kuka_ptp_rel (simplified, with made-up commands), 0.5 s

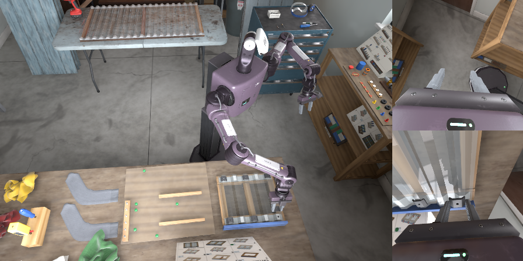R joints 86 28 -109 68 -65 -17 -12, 635 -243 97, 29 -23 -93, 61 80 -1, 37. L joints 89 111 -94 133 -64 -5 91, 356 388 204, 35 -12 -93, -34 -94 -1, 62. Torso joints 790. Base. Camera 612 -854 1404, -42 39 -82, 67 75 2

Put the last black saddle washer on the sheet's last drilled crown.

R: PTP_REL {A1 -1.07, A2 -2.77, A3 -0.08, A4 -4.06, A5 0.77, A6 0.70, A7 -0.96}
R: GRIP(0.0)
